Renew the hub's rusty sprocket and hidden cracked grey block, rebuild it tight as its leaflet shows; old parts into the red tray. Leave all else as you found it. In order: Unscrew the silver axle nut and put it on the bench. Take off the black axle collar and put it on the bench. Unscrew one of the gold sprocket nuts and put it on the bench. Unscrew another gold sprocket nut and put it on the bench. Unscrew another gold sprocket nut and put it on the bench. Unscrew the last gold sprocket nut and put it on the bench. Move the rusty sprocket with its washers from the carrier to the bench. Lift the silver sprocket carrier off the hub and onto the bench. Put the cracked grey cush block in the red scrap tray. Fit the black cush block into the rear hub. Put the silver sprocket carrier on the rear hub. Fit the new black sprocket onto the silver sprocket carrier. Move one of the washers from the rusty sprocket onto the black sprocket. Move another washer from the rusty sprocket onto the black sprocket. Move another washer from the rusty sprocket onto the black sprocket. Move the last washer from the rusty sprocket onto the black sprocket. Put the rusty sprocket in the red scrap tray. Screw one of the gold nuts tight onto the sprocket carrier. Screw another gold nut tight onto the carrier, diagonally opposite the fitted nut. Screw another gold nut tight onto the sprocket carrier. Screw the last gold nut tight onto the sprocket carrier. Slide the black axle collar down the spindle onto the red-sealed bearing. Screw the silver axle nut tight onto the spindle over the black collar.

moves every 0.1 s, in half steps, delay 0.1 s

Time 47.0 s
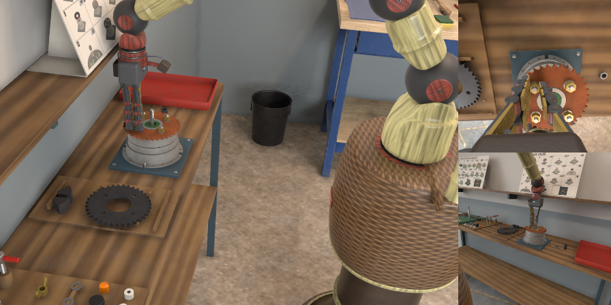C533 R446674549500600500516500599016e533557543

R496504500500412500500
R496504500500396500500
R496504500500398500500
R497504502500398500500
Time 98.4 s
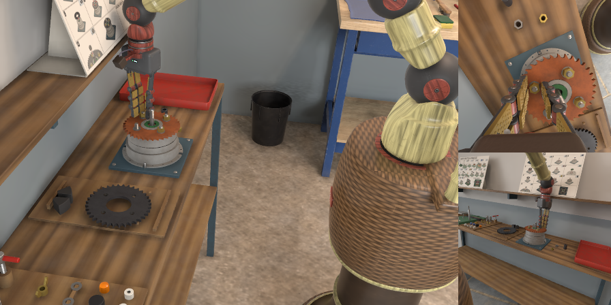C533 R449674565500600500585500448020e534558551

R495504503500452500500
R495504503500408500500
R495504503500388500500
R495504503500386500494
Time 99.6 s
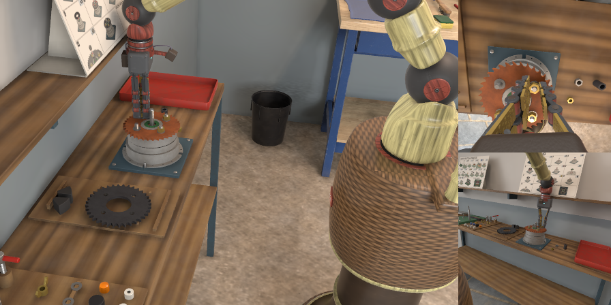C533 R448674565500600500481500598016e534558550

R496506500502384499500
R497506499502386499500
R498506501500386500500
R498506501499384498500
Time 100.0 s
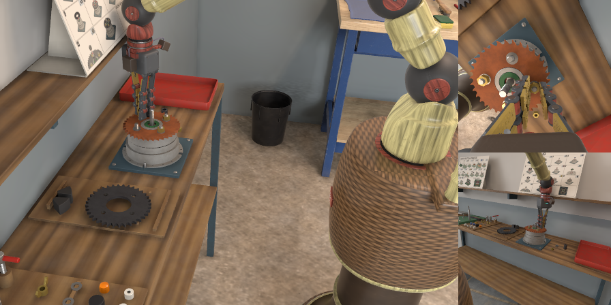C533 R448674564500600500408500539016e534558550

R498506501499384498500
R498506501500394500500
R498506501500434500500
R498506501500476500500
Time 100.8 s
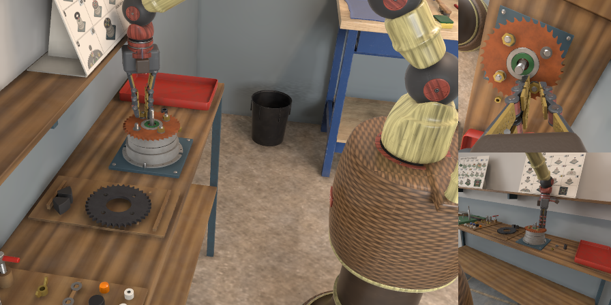C533 R448674564500600500403500477016e535558550

R498506501499502498510
R498506501499502498508
hold
R498506501499510498500
R497506502499550498500
R497506502500592500500
R496504505500612500500
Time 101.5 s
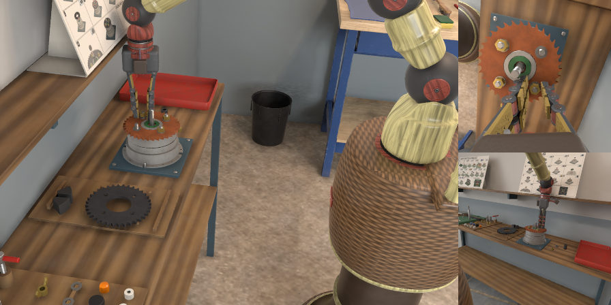C533 R448674564500600500401500513024e535558550

R496504505499616498500
R493504504499616498500
R493504504500614500500
R495504503500614500500
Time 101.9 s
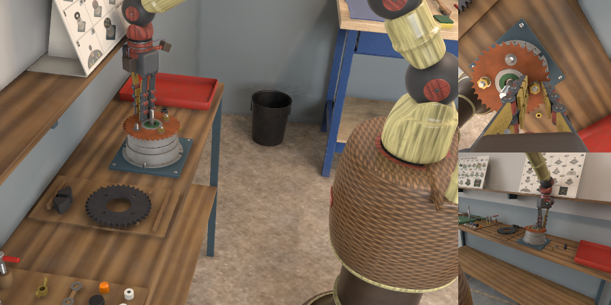C533 R448674564500600500446500584024e534558550

R497504502499616498500
R498504504499616498500
R496504505500614500500
R496504505500614500500
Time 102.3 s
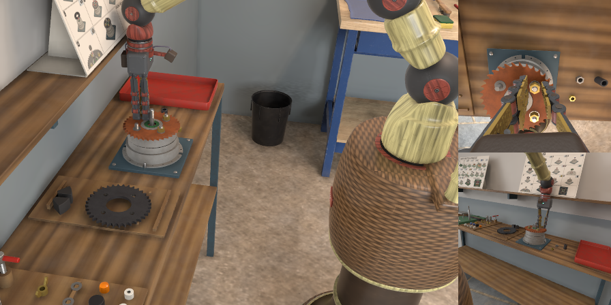C533 R448674565500600500539500592024e534558550

R497504502500616500500
R497504502500616500500
R498504504499616498500
R498504504499614498500
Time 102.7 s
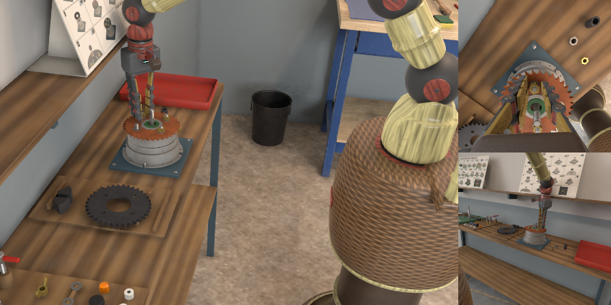C533 R448674565500600500592500539024e534558550

R496504505500614500500
R497504502500616500500
R498504501500608500487
R497504502500566500500
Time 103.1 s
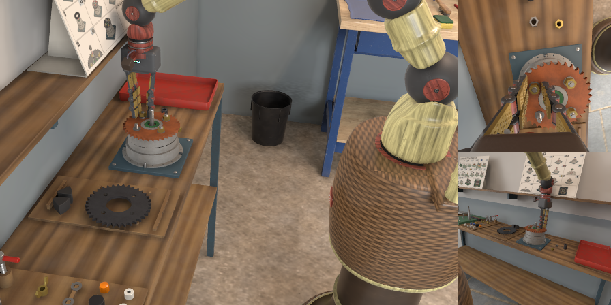C533 R449674565500600500590500457024e534558550

R495504503500524500500
hold
R497504502499492498500
R497504502499452498500
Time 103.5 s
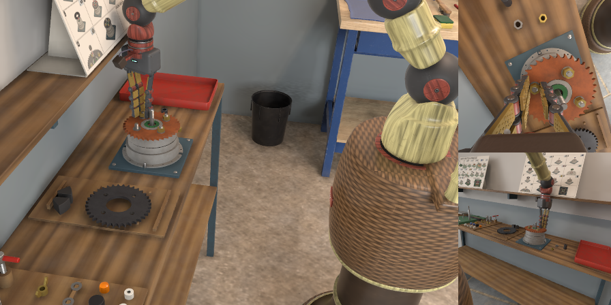C533 R448674565500600499589499454017e534558551

R497504502500408500500
R497504502500388500500
R495504503500386500494
R497504502500384500500
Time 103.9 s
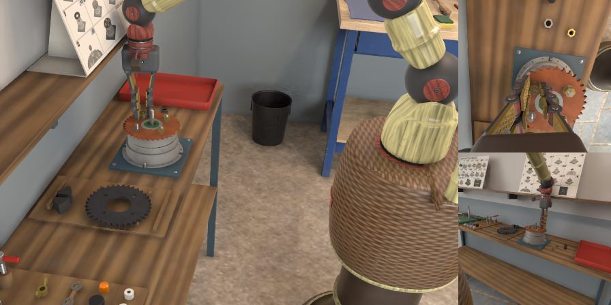C533 R448674565500600500597500523016e534558551

R497504502500384500500
R496504500499386498500
R496504500501386497500
R496504500502384499500
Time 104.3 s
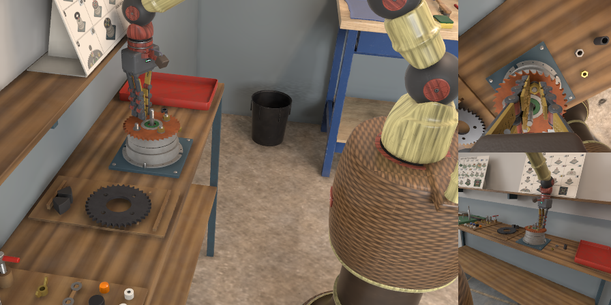C533 R448674565500600500535500594016e534558550

R497504502500384500500
R497504502499384498500
R497506502499386498500
R497506502500386500500
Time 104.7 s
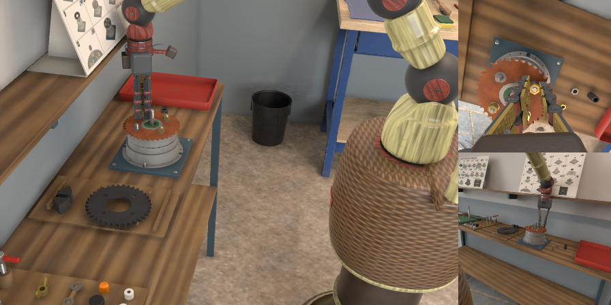C533 R448674564500600500461500592016e534558550

R498506501500384500500
R498506501500384500500
R498506501502386499500
R497506502502386499500
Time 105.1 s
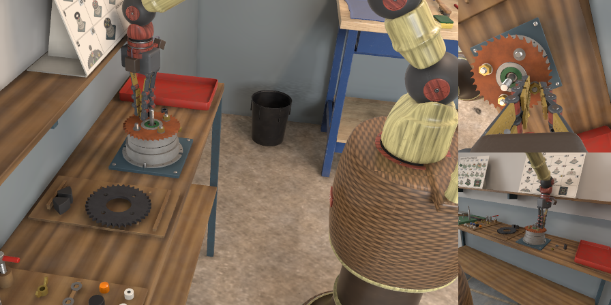C533 R448674564500600500402500519016e534558550

R497506502500392500500
R497506502500432500500
hold
hold
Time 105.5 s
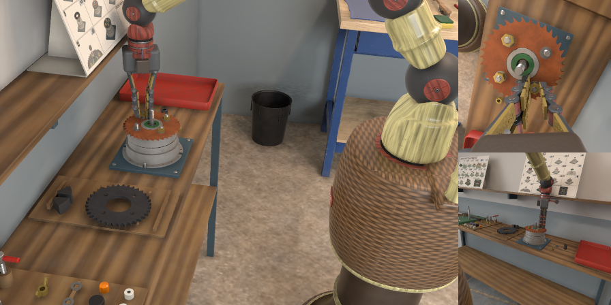C533 R448674564500600500402500478016e535558550

R497506502499500498500
hold
hold
R497506502500502500510
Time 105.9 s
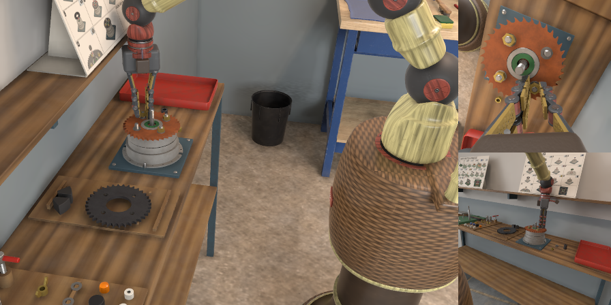C533 R448674564500600500403500477016e534558550

R497506502500502500508
hold
R497506502499508498500
R497506502499548498500
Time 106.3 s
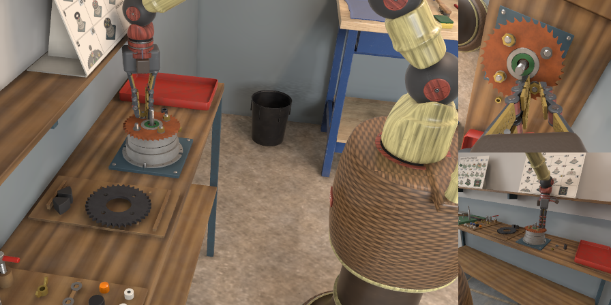C533 R449675564500600500401500485021e534558550

R495504503500592500500
R495502503500612500500
R497502502500616500500
R496504505500616500500
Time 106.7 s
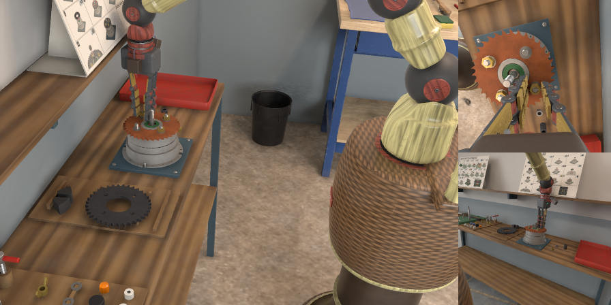C533 R449674564500600500416500554024e535558550

R495504503499614498500
R495504503499614498500
R495504503500616500500
R497504502500616500500
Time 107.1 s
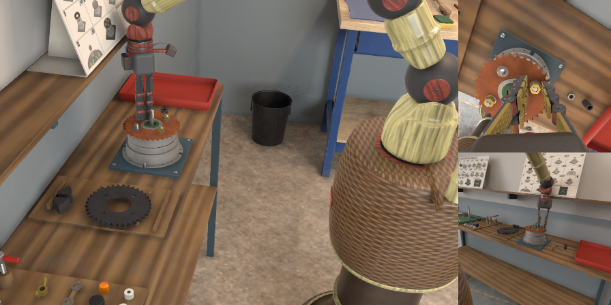C533 R448674564500600500487500599024e534558550

R497504502500614500500
R498504504500614500500
R495504503499616498500
R495504503499616498500
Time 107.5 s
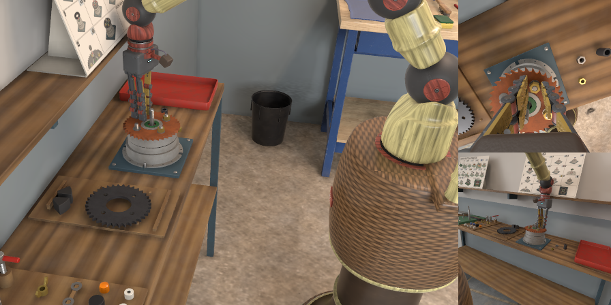C533 R449674564500600500567500574024e534558550

R495504503500616500500
R497504502500614500500
R497504502500614500500
R498504504500616500500
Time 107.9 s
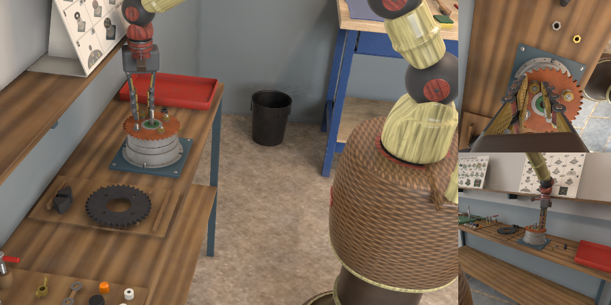C533 R448674564500600500600500497024e534558550

R495504503500608500487
R495504503500566500500
R497504502500524500500
hold
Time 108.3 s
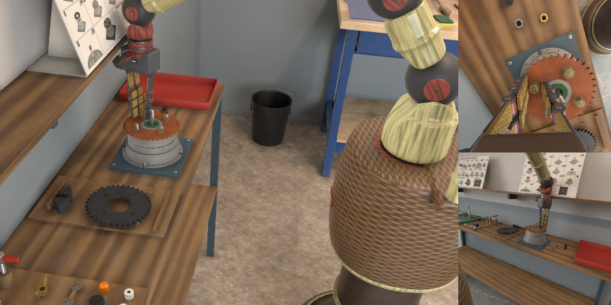C533 R448674564500600500585500448024e534558550

R497504502499492498500
R495504503499456498500
R495504503500418500500
R495504503500400500500
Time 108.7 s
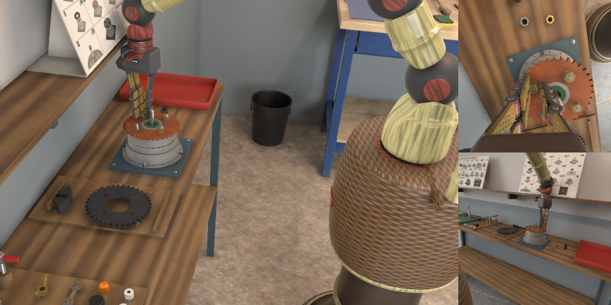C533 R449674564500600500597500477017e534558550

R495504503500396500494
R495504503500396500500
R495506503500396500500
R497506502500396500500
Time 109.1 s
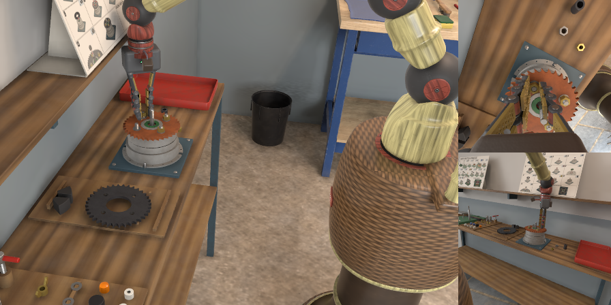C533 R449674564500600500585500553016e534558550

R496506500500398500500
R496506500499398498500
R497504502501404497500
R497502502500440500500
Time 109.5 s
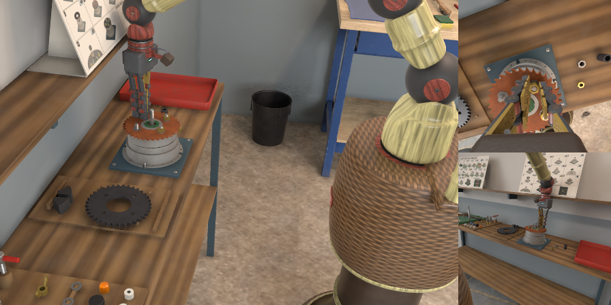C533 R448674564500600500520500598016e534558550

R497498502500478500500
hold
hold
hold
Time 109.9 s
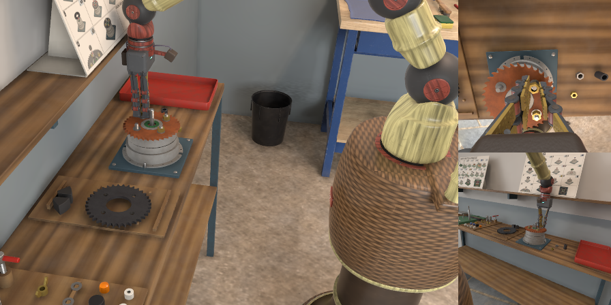C533 R448673564500600500516500599016e535558550

R497498502499500503500
R499492503500500507500
R502482508502500511500
R509478518502500511500
R519488543
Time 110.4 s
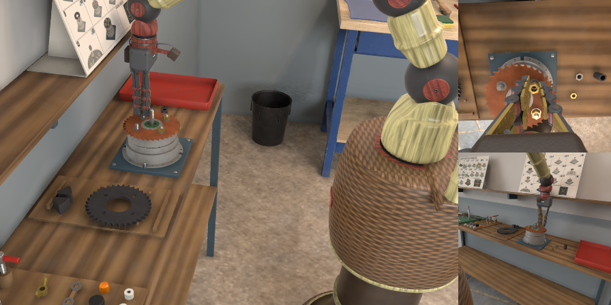C533 R449670565494600501516500599016e540552550

R531506568
R538530587
R545546594500502496500
R547558593500502493500
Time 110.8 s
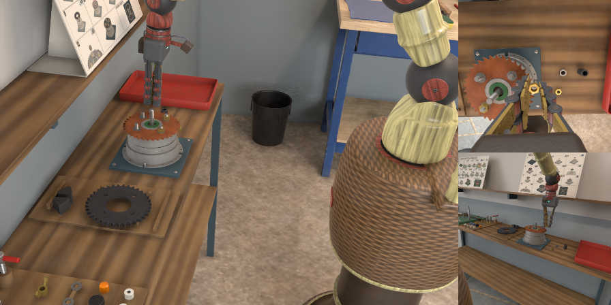C533 R458672580492600500516501599016e543553559

R546558592500500493500
R546560592500500493500
R544562588500500493500
R535562574500500493500
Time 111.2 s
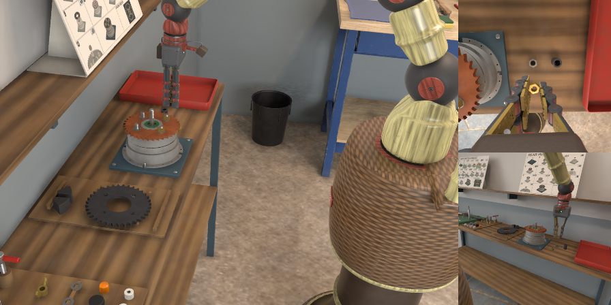C533 R469684600497600499516501599016e543560570

R525558557501500495500
R513554534502500496500
R502548515
R496538505
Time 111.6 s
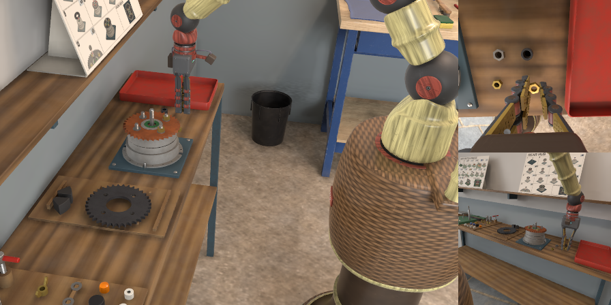C533 R475696610500600499516501599016e541567576

R495528503
R497520502
R495512503
hold
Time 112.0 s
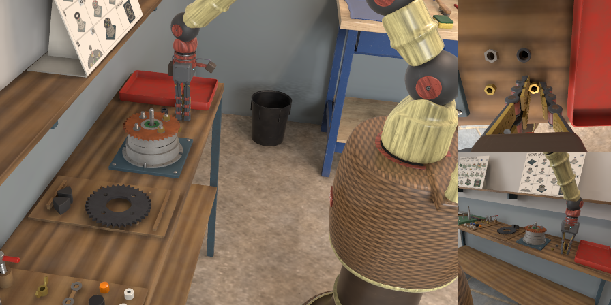C533 R474700610500600500516500599016e540569576

hold
R498506504
hold
hold
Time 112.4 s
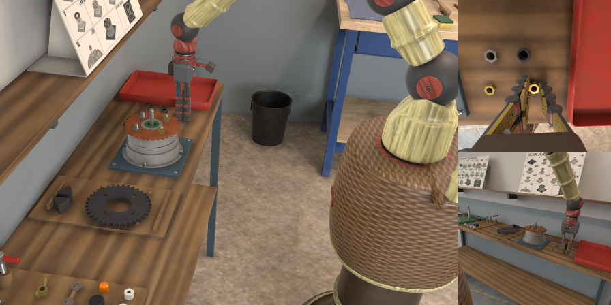C533 R474700610500600500516500599016e540569576

hold
R499504503500500500500
hold
R498504504
hold
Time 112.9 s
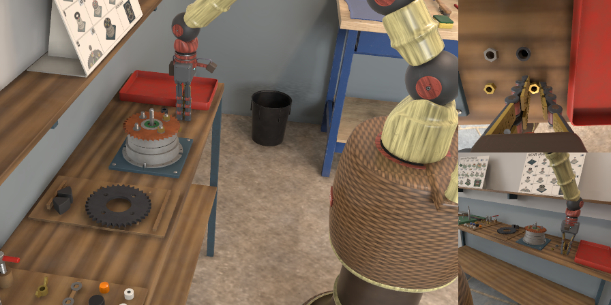C533 R475700610500600500516500599016e541568576

hold
R495504503500500500511
hold
hold
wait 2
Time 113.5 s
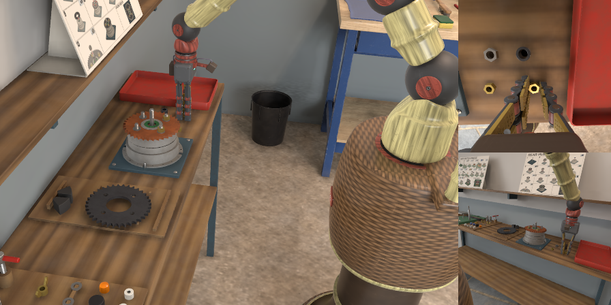C533 R475700610500600500516500599024e541568576

hold
hold
hold
R495502503
R492496502
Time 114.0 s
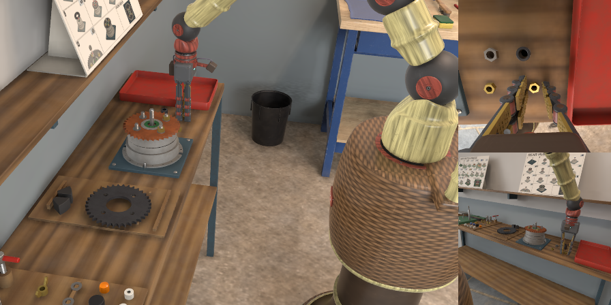C533 R475700610500600500516500599027e541568576

R492478502500502500503
R494462501499506498503
R494456490499524498503
R491458477500546500503
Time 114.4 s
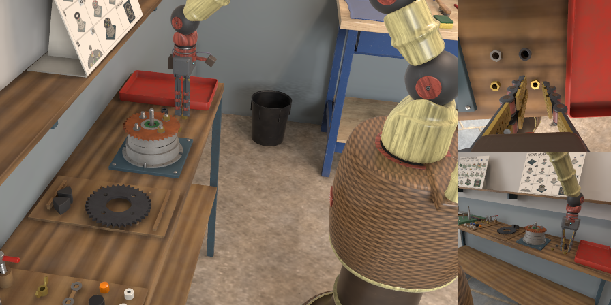C533 R474692608500600500524500597028e542564574

R487464463500572500500
R486470450499592498500
R483472445499602498500
R484470447499606498500
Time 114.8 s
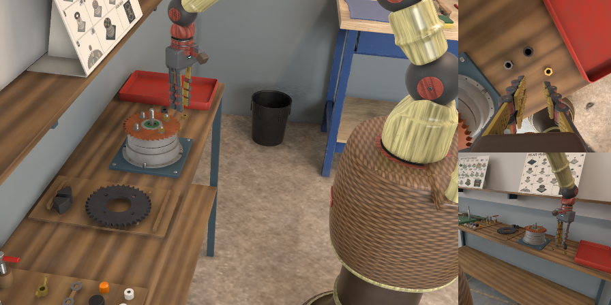C533 R472684598500600500577500563030e544557567

R484470447497606499500
R484468447497606499500
R485470444499606498500
R484470442500604500500
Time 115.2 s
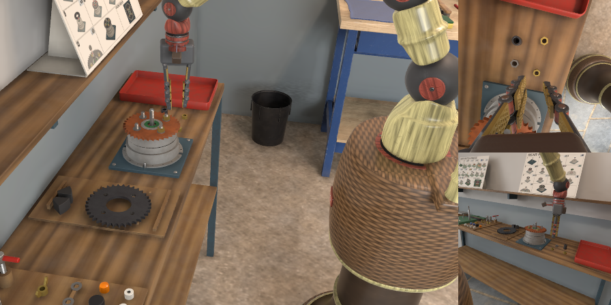C533 R469676585500600500599500489030e545552560

R482470436500590500500
R481468430497572499500
R481474425497546499500
R482482427499522498500
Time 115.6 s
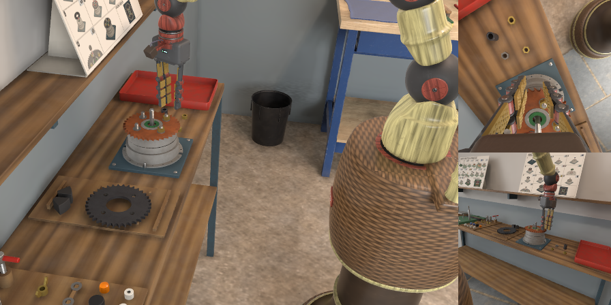C533 R466669570500600500579500439030e547547552

R485496448
R489506474
R494508494
R496506500498500501500
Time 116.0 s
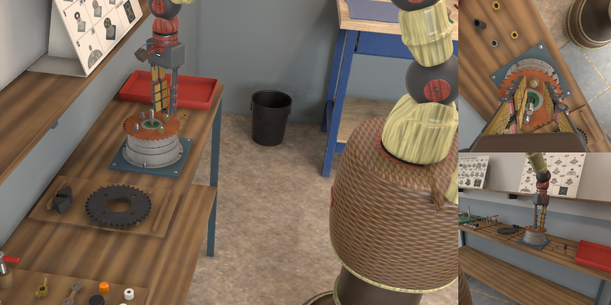C533 R465669562501600500577500437030e546546548

hold
hold
hold
hold
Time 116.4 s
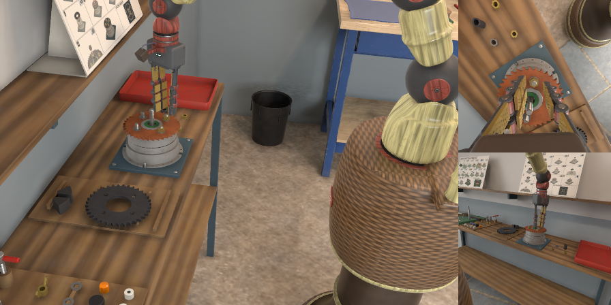C533 R465669562500600500577500437030e546546548

R496508505499498498500
R497516507
R497524507500496500500
R496528505500496500500
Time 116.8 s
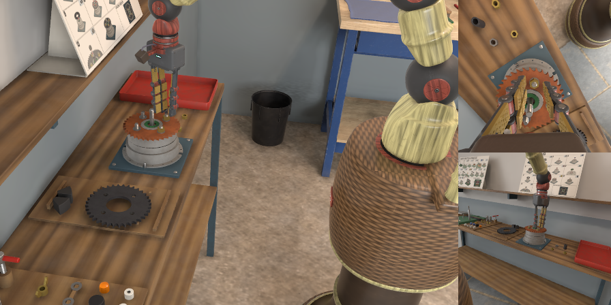C533 R465671562500600499578500438030e545547549

R498524504
R497518502
R497510502
hold
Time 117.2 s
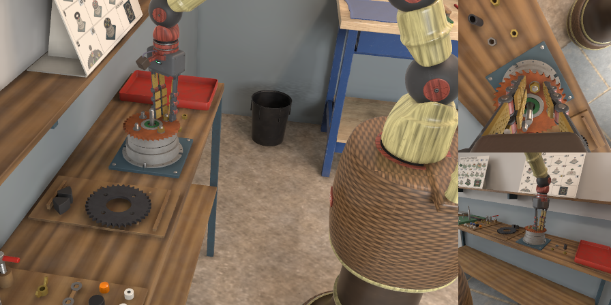C533 R465674562500600499579500439030e544549549

R495504503500500500478
hold
hold
hold
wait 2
